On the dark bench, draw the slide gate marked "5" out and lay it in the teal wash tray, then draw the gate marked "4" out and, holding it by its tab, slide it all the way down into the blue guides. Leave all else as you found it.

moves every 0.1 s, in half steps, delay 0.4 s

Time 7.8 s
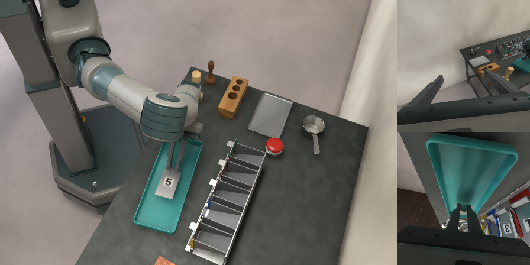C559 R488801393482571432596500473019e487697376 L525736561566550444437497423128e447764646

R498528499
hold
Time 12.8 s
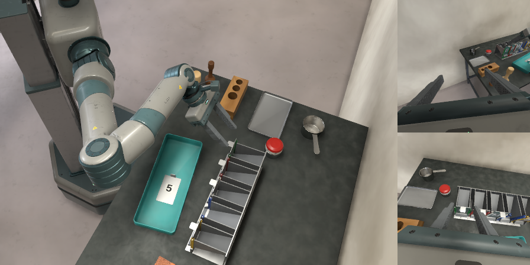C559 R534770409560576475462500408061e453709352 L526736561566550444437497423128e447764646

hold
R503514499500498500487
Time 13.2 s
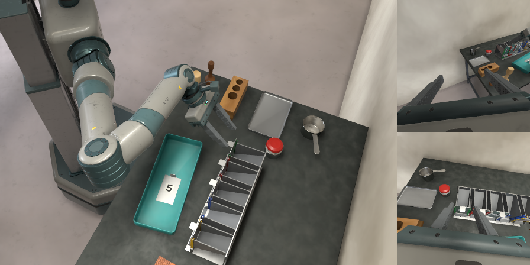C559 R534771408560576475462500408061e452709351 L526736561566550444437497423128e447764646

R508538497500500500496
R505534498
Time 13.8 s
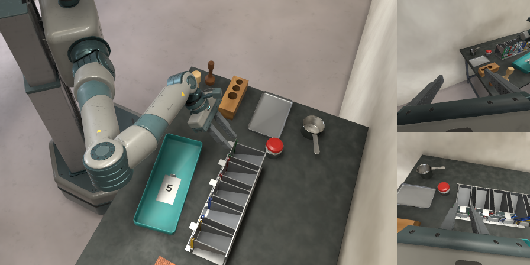C559 R537779407560577476463500407036e455713351 L526737561566550444437497423128e447764646

hold
hold
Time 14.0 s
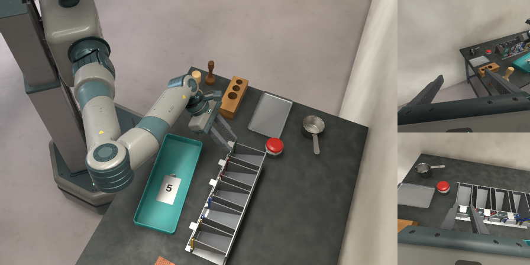C559 R537781407560577476463500407036e455714351 L526737561566550444437497423128e447764646

hold
R496498499500500500464
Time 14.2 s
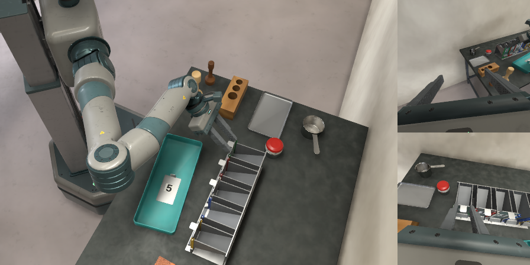C559 R537781407560577476463500407036e456715351 L526736561566550444437497423128e447764646

hold
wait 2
R496494500
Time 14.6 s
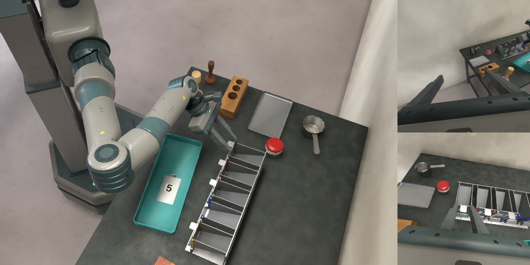C559 R537781407560577476463500407035e455715351 L526736561566550444437497423128e447764646

R496480500e501502498
R493462501e496494500
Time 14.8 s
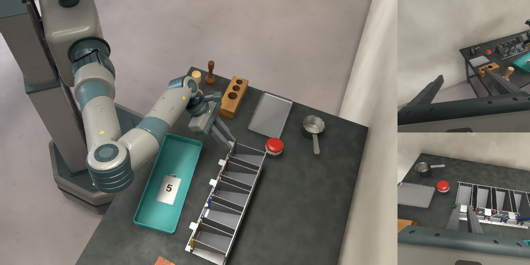C559 R537781407560577476463500407019e455714351 L526737561566550444437497423128e447764646

R493436501e487478501
R494414500e481464505
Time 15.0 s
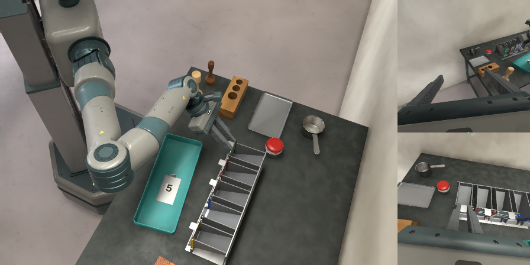C559 R537781407560577476463500407019e455714351 L526737561566550444437497423128e447764646

R496396500e477452508
R494390498e474448511
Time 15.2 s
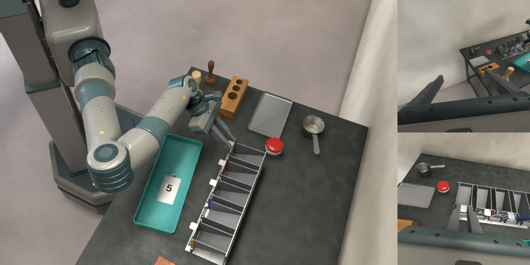C559 R537779407559577476462500407019e455714351 L526737561566550444437497423128e447764646

R488398482e459460505
R482416460e437472496
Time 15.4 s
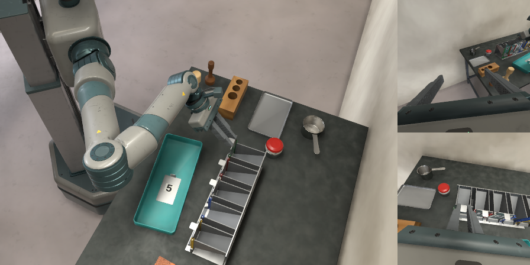C559 R537774407560577476462500407019e454713351 L526737561566550444437497423128e447764646

R472446435499500497500e409484489
R464474419e391494486
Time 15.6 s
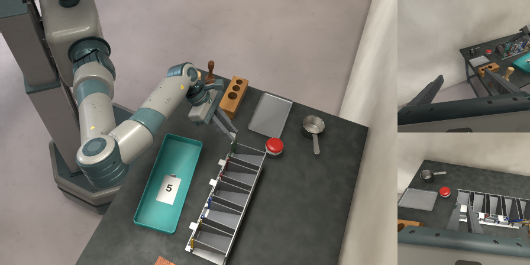C559 R536762407559577476463500407019e450706352 L525736561566550444437497423128e446764646

R457492403
R452498394
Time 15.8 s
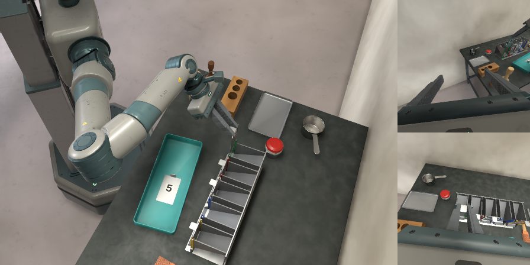C559 R535754405559577476463500407019e444703352 L526737561566550444437497423128e446764646

R451498387
R449496385
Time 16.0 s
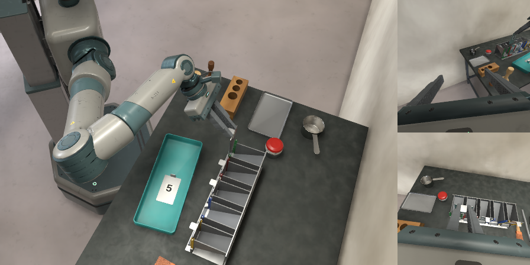C559 R532751397560576476463500407019e434702350 L526736561566550444437497423128e446764646

R450496383
R449496385e403526511
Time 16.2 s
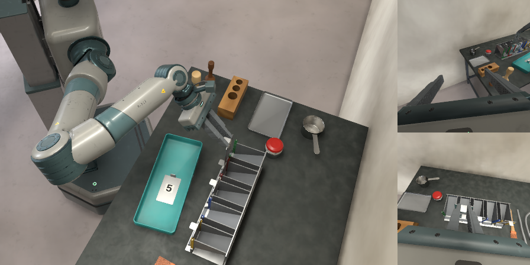C559 R529751390560576476463501407019e428703350 L525736561566550444437497423128e446764646

R456504396
R463516420
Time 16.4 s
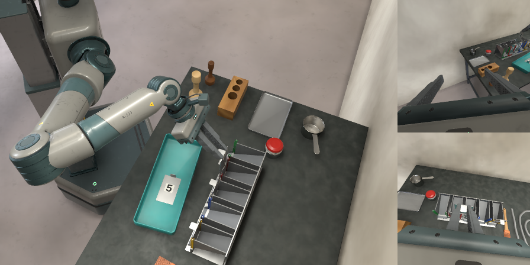C559 R524751377560576476463501407019e410704350 L525736561566550444437497423128e446764646

R476530447
R486538475
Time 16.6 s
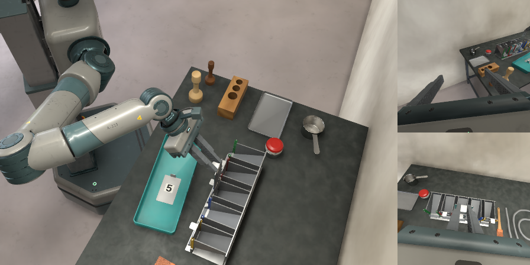C559 R520751366560576476463501407019e400707351 L526736561566550444437497423128e446764646

R493532491
R496518500
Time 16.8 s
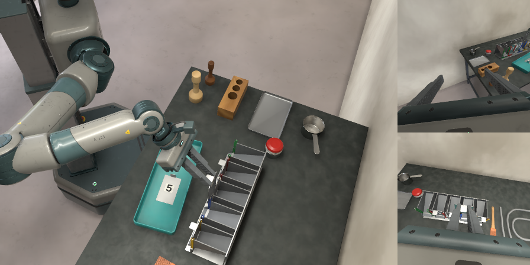C559 R517752360560576476463501407019e397708351 L525736561566550444437497423128e446764646

hold
hold
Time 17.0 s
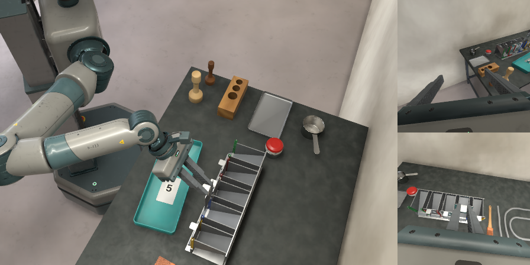C559 R515755355560576476463501407019e393710352 L525736561566550444437497423128e446764646

hold
hold
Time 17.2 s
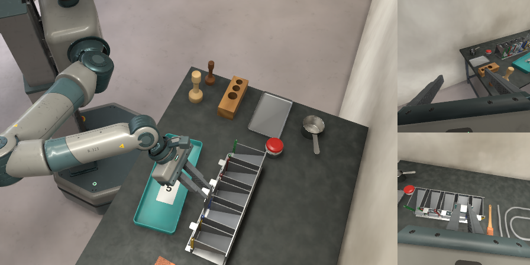C559 R515758354560576476463500407019e392712352 L526737561566550444437497423128e446764646

hold
hold
hold
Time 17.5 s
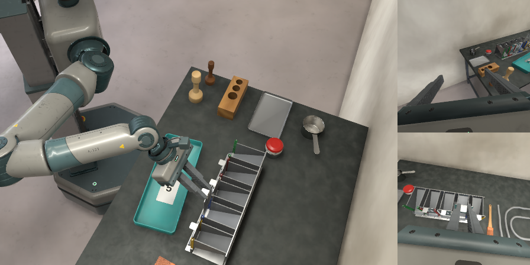C559 R515759355560576476463500407019e392712352 L526736561566550444437497423128e447764646

hold
hold
R499496504
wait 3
R496502500
R496508500
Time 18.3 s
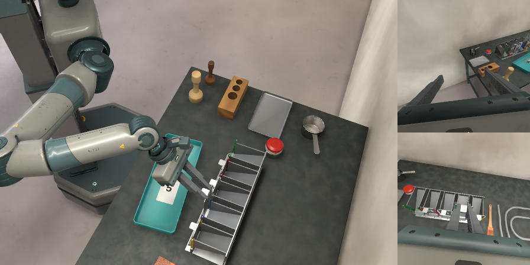C559 R515759355560576476463500407019e392712352 L526736561566550444437497423128e447764646

R496516500
R497520503
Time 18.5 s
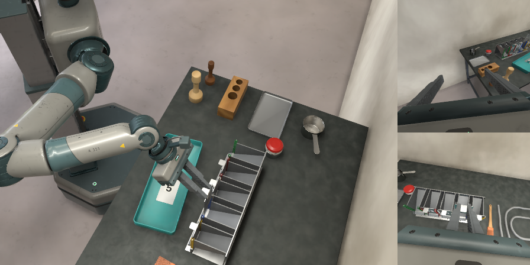C559 R515759355560576476463500407019e392712352 L526736561566550444437497423128e447764646

hold
hold
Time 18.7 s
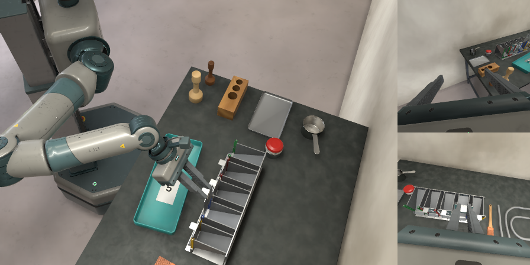C559 R515759355560576476463500407019e392712352 L526736561566550444437497423128e447764646

R499500502
hold
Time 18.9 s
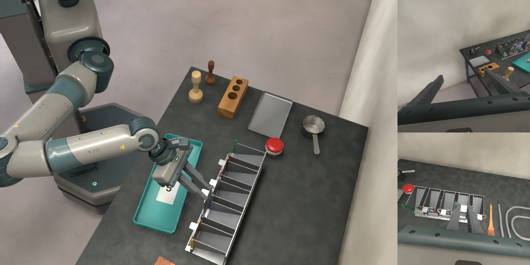C559 R515761355560576476462500407019e392712351 L526736561566550444437497423128e447764646

hold
R499518502
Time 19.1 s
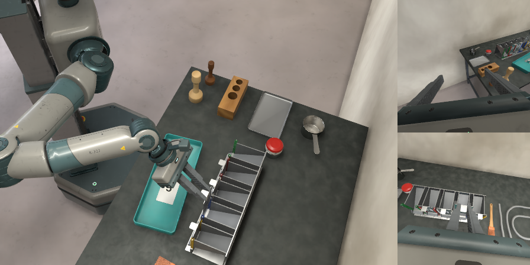C559 R515762355560576476462500407019e392712351 L526736561566550444437497423128e447764646

R499538502e503520493
R499558502e504528491
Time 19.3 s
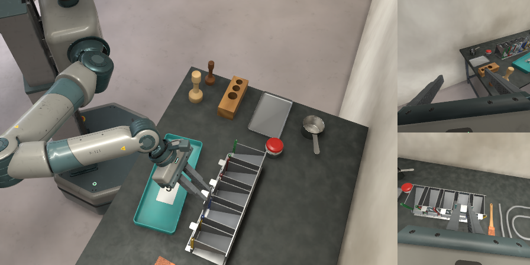C559 R515763355560576476462500407019e392712351 L526736561566550444437497423128e447764646

R500562500e506528491
R499562502e506524491
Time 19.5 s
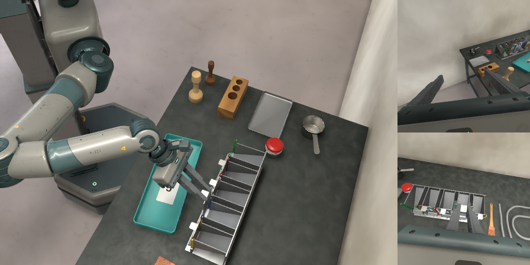C559 R515763355560576476462500407019e392713351 L526736561566550444437497423128e446764646

R499554502e507520492
R499542502e505514493
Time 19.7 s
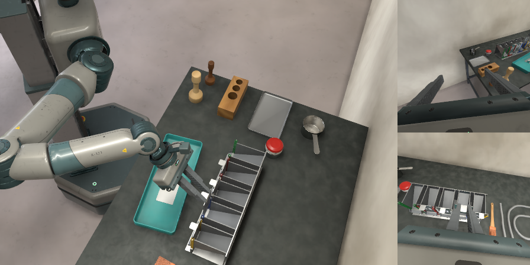C559 R515767355560576475462500407019e392714351 L526736561566550444437497423128e446764646

R497528501e506512496
R497514501
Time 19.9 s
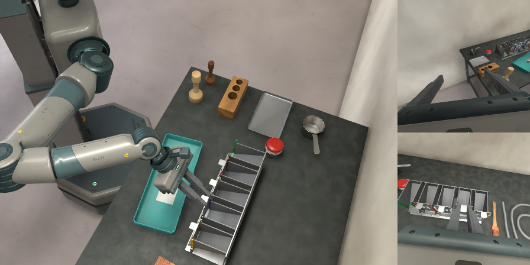C559 R515773355560576476462500407019e393716350 L526737561566550444437497423128e447764646

hold
hold
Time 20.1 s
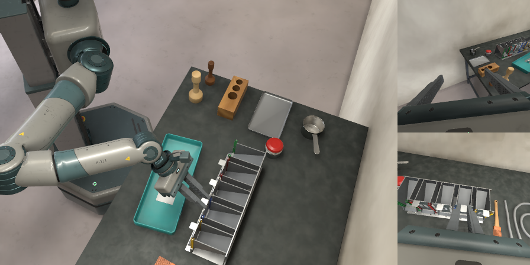C559 R515778355560576476462500407019e393718349 L526736561566550444437497423128e447764646

R497500501500498500521
hold
